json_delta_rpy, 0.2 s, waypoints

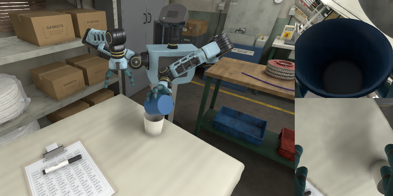R 332 -336 967, 0 0 -100, 0 100 0, 112, tips 19 -66 131, 19 66 131, -19 66 131, -19 -66 131. L 511 -170 947, 92 -34 -20, 9 68 -72, 82, tips 19 47 131, 19 -51 132, -19 -48 131, -19 45 131. Camera 1084 -307 1355, -83 12 -54, 13 99 2

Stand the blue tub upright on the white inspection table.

{"right": {"position": {"x": 0.2, "y": 0.3, "z": 0.6}, "rotation": {"roll": 0.0, "pitch": -0.1, "yaw": 0.0}}, "left": {"position": {"x": -3.8, "y": -2.3, "z": 0.6}, "rotation": {"roll": 2.3, "pitch": -3.3, "yaw": -0.1}, "grip": 0.60, "thumb": {"thumb_x": 0.0, "thumb_y": -21.0, "thumb_z": -1.5}, "index": {"index_x": 0.0, "index_y": 28.3, "index_z": -0.6}, "middle": {"middle_x": 0.0, "middle_y": 30.8, "middle_z": -3.0}, "ring": {"ring_x": 0.0, "ring_y": -29.1, "ring_z": -4.0}}}
